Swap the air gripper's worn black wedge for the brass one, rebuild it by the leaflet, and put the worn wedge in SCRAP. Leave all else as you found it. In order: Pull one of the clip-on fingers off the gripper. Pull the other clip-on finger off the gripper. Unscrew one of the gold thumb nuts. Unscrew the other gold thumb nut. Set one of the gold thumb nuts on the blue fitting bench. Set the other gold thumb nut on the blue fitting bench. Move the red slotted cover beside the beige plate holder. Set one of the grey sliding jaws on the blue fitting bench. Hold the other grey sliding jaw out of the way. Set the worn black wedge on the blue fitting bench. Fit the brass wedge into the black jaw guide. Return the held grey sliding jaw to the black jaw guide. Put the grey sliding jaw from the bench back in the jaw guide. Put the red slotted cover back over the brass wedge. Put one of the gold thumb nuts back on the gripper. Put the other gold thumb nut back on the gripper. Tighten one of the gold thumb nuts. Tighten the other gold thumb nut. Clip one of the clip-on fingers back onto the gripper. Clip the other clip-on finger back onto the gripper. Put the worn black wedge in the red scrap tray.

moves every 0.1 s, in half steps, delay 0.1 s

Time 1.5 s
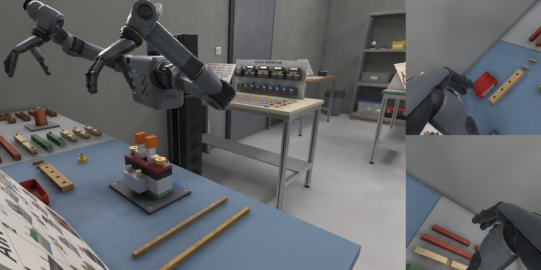C518 R338520500501600501419501441096t517487622i529606624m506607625r482607621e335493599 L434524441500600500581500559096t517513622i529394623m506393625r482393621e515536482

hold
B499500503
B495500511
B490500523
L506498502 B485500536
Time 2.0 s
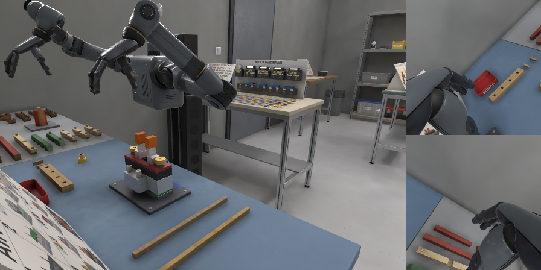C518 R341520497501600501421501439096t517487622i529606623m506607625r482607621e337493596 L439524441500600500579500561096t517513622i529394623m506393625r482393621e520536485

R508496500 B481499547
B477499556
L504500500 B474498562
B471498568
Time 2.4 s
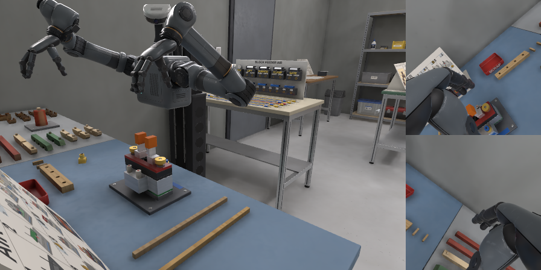C518 R366520487501600501432501427096t517487622i529606624m506607625r482607621e345493584 L472524448500600500568500573096t517513622i529394623m506393625r482393621e543536504

R502498502 L502498504 B468498573
B467498576
B466497578
B466497579
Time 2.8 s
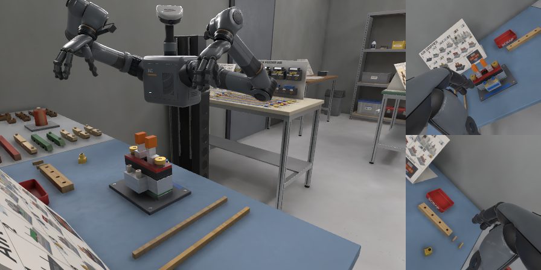C518 R403519481500600501451501413096t517487622i529606623m506607625r482607621e360493570 L515524467500600500550500587096t517513622i529394623m506393625r482393621e571537538

B467497575
B469498571
B471498565
B474498559
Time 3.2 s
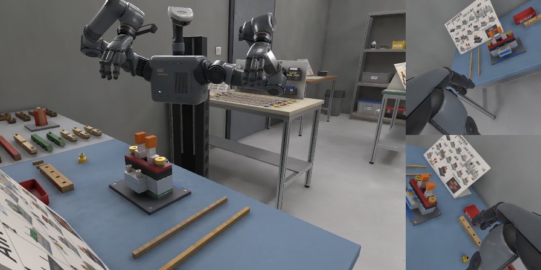C518 R439519483500600501471501404096t517487622i529606623m506607625r482607621e377493560 L551524494499600500529500596096t517513622i529394623m506393625r482393621e590537575

B478498552
L498500498 B481499542
R496502498 B486499531
B491499521
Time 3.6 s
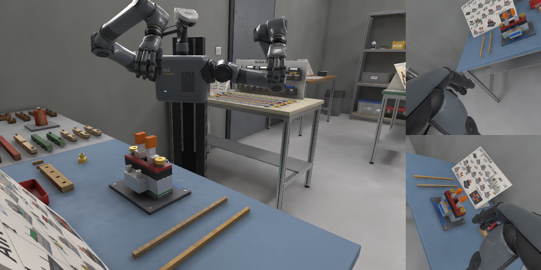C518 R460519488500600501484501401096t517487622i529606624m506607625r482607621e388493556 L570524514499600500516500599096t517513622i529394623m506393625r482393621e598537600

R494502496 L496500496 B496499511
R496502496 L496500494 B502499508
B510500515
B520500530
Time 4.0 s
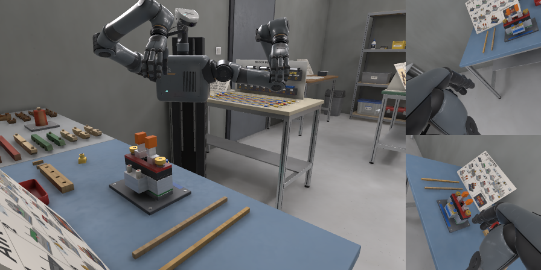C518 R463519487500600501487501401096t517487622i529606623m506607625r482607621e390493553 L572524516500600500513500599096t517513622i529394623m506393625r482393621e598536602

L502502498 B530501546
R506504496 B537502558
R506504496 L504504498 B544503567
L504502500 B549503572
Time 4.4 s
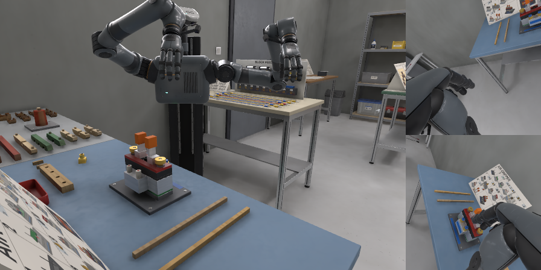C518 R485520472500600501502501400096t517487622i529606623m506607625r482607621e402493526 L588524517500600500498500600096t517513622i529394623m506393625r482393621e600537607

B552504576
B553504579
L502500502 B553504578
B551504573
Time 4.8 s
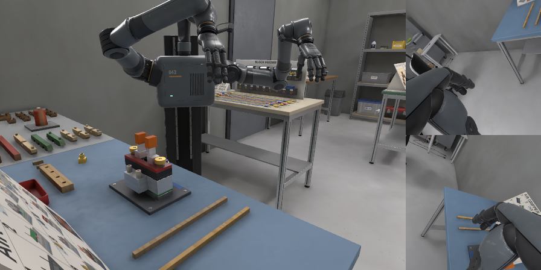C518 R520520455500600501525501403096t517487622i529606623m506607625r482607621e427493490 L610524522500600500476500597096t517513622i529394623m506393625r482393621e602537613

B548504568
B542503559
B534502547
L498498502 B526502534
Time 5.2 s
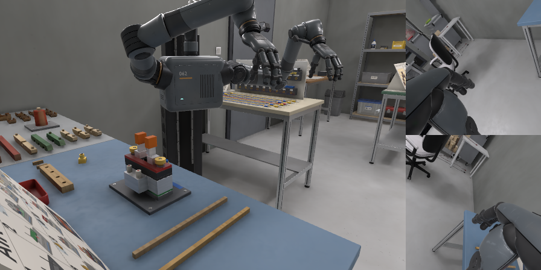C518 R551520448499600501542501409096t517487622i529606623m506607625r482607621e453493465 L628525531500600500458500591096t517513622i529394623m506393625r482393621e602537618

R494496504 L496496502 B517501523
L496498500 B508501509
R494498500 L494498498 B502501496
B500501485
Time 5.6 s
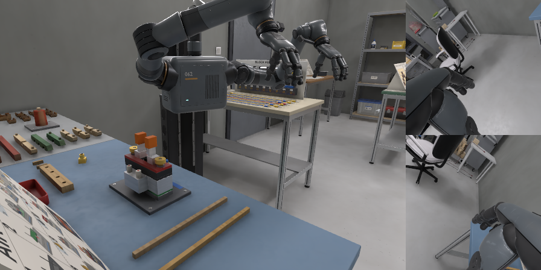C518 R557520447499600501546501411096t517487622i529606623m506607625r482607621e459493460 L631524532500600500455500589096t517513622i529394623m506393625r482393621e603536618

L498498500 B501501475
R498500498 L500500498 B503501466
B504501457
L500500496 B505501448
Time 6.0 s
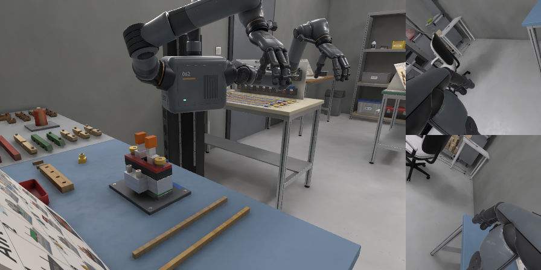C518 R545520439499600501537501407096t517487622i529606623m506607625r482607621e449493462 L627524517500600500463500593096t517513622i529394623m506393625r482393621e607536606

R496500498 B505501440
L496498498 B506501433
B507501427
L498500498 B507501423
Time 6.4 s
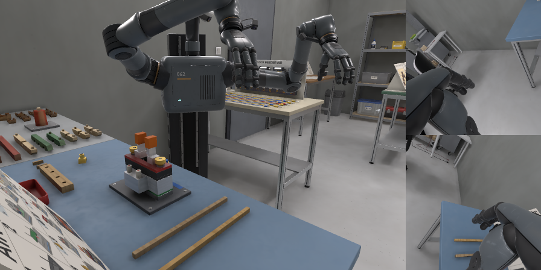C518 R520520428500600501519501402096t517487622i529606623m506607625r482607621e429493468 L615524489500600500482500598096t517513622i529394623m506393625r482393621e612536580

B507500419
B508500417
R498498502 B508500416
B508500417
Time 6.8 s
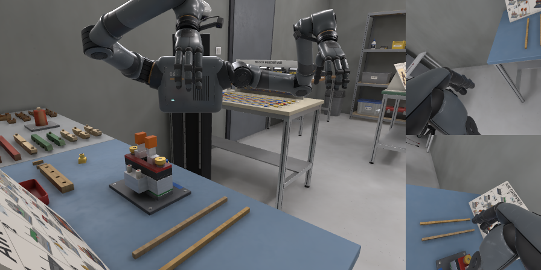C518 R485520420500600501495501400096t517487622i529606623m506607625r482607621e407493481 L592524457500600500506500600096t517513622i529394623m506393625r482393621e612536546

B508500419
B508501422
B507501427
B506501434
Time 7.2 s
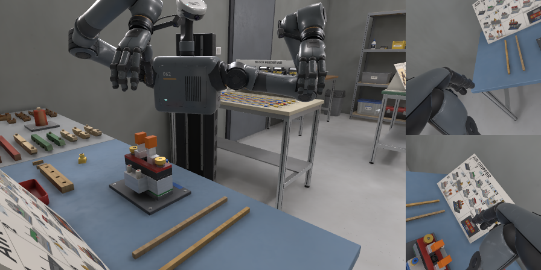C518 R452520421500600501472501404096t517487622i529606623m506607625r482607621e390493498 L564524433500600500528500596096t517513622i529394623m506393625r482393621e604536515

B506501441
L502500502 B505501449
R502500500 B504501458
L502500502 B504501468
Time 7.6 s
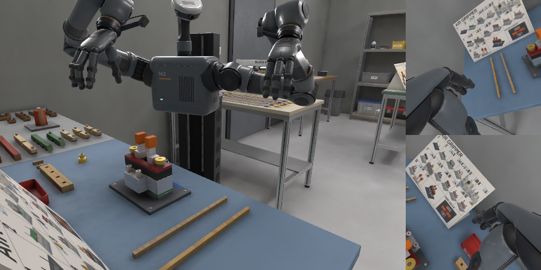C518 R430520426500600501458501409096t517487622i529606623m506607625r482607621e381493512 L543524420500600500543500591096t517513622i529394623m506393625r482393621e594536495

B503501480
R504500500 L504500500 B502501490
L504500502
R504498500
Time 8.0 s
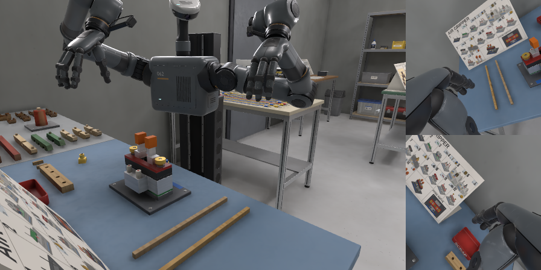C518 R425520428500600501454501411096t517487622i529606623m506607625r482607621e379493515 L537524417500600500546500589096t517513622i529394623m506393625r482393621e591536490

hold
hold
hold
B500500500
